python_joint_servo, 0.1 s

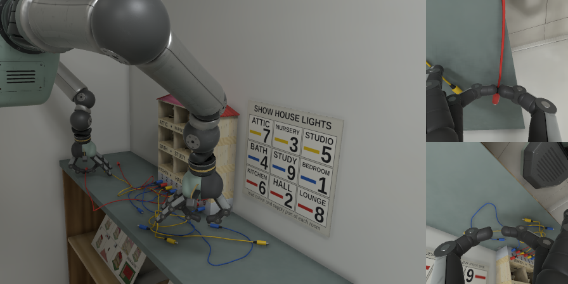R joints 75 94 -106 124 -49 -11 -18, 356 -404 131, 19 17 -97, -65 76 0, 12, tips 0 -16 129, 23 102 129, 0 14 131, -23 103 129. L joints 73 61 -120 112 -54 -37 113, 379 377 20, 13 21 -97, -91 41 -3, 1, tips 0 11 129, 23 -90 139, 0 -8 130, -23 -93 137. Torso joints 873. Base. Camera -169 -1054 542, 62 74 -25, 77 -63 4
right.servo_j([1.316, 1.634, -1.845, 2.161, -0.853, -0.200, -0.309])
right.gripper.move(0.012)
right.move_thumb(0.000, -0.016, 0.129)
right.move_index(0.023, 0.102, 0.129)
right.move_middle(0.000, 0.014, 0.131)
right.move_ring(-0.023, 0.103, 0.129)
left.servo_j([1.280, 1.060, -2.101, 1.953, -0.935, -0.648, 1.970])
left.gripper.move(0.001)
left.move_thumb(0.000, 0.011, 0.129)
left.move_index(0.023, -0.090, 0.139)
left.move_middle(0.000, -0.008, 0.130)
left.move_ring(-0.023, -0.093, 0.137)
torso.move(0.873)
base.move(0.000, 0.000, 0.000)

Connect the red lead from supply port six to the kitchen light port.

right.move_index(0.023, 0.102, 0.130)
left.servo_j([1.302, 1.067, -2.088, 1.983, -0.981, -0.644, 1.992])
left.gripper.move(0.000)
left.move_thumb(0.000, 0.009, 0.127)
left.move_index(0.023, -0.091, 0.138)
left.move_middle(0.000, -0.005, 0.128)
left.move_ring(-0.023, -0.091, 0.138)
